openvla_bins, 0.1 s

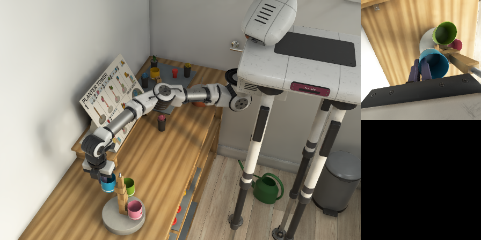R -303 238 1510, 0 66 75, 96 21 -18, 6. Base. Camera 2164, 4 -75 -66

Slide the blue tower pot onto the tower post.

128 128 129 128 128 128 1 128 128 128
